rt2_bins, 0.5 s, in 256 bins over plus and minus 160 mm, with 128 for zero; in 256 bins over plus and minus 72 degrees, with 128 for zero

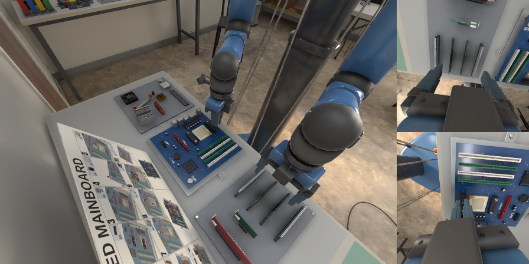R 343 -21 71, 0 0 -100, 96 26 0, 8. L 399 262 126, 0 0 -100, 0 -100 0, 94. Base. Camera 675 271 556, -40 -47 -78, -78 62 3

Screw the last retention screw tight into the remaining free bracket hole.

0 128 129 116 128 128 128 254 128 128 128 128 128 128 0 128 128 128
